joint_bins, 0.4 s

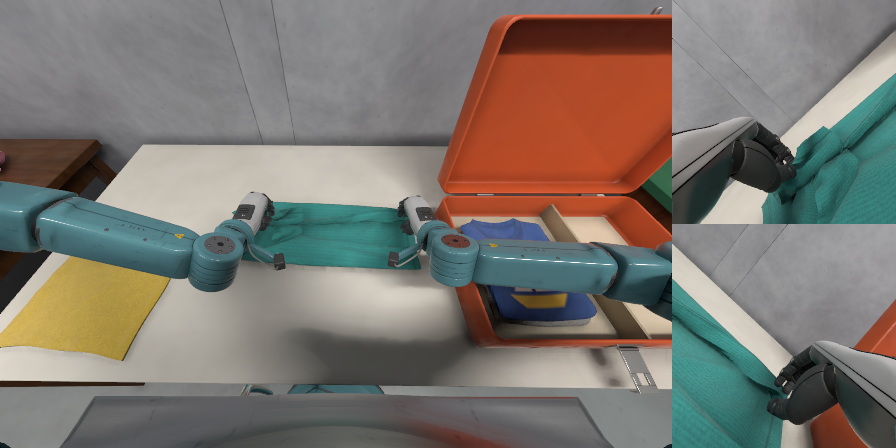R joints 68 50 -94 126 -8 -76 95, 518 -174 28, 42 1 -91, 91 0 42, 19, tips 15 30 124, 21 64 125, 4 64 125. L joints 97 43 -124 132 -3 -84 114, 505 167 56, 45 0 -89, -89 0 -45, 0, tips 16 -43 122, 22 -56 125, 5 -53 124. Torso joints 228. Base. Head 0 54. Camera 174 0 492, 58 0 -81, 0 -100 0

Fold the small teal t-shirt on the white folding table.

128 130 121 138 123 119 132 53 129 127 128 128 129 128 128 129 128 127 128 128 129 127 127 128 0 128 128 128 128 128 128 128 128 128 128 128 128 128 128 128
